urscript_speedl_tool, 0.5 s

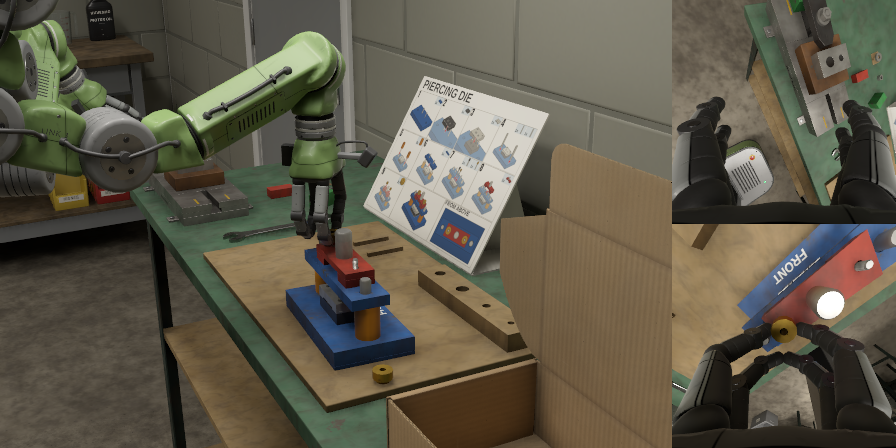R -42 469 1269, 0 100 0, -31 0 -95, 22, tips 18 -19 146, 18 19 146, -18 6 142, -18 -7 143. L -480 450 1803, 32 87 37, 94 -34 -1, 126, tips 18 74 147, 18 -74 147, -18 -74 147, -18 74 147. Base. Camera 616, -1 34 94, 100 4 0

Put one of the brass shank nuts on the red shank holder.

speedl(in_tool([0.017, -0.029, 0.001, 0.00, 0.00, 1.94]), a=5) # right
rq_move(241) # right
set_thumb([0.000, 0.000, 0.000]) # right
set_index([0.000, 0.000, 0.000]) # right
set_middle([0.000, 0.000, 0.000]) # right
set_ring([0.000, 0.000, 0.000]) # right
speedl(in_tool([0.000, 0.000, 0.001, 0.00, 0.00, 0.00]), a=5) # left
rq_move(0) # left
set_thumb([0.000, 0.000, 0.000]) # left
set_index([0.000, 0.000, 0.000]) # left
set_middle([0.000, 0.000, 0.000]) # left
set_ring([0.000, 0.000, 0.000]) # left
set_base([0.000, 0.000, 0.000])
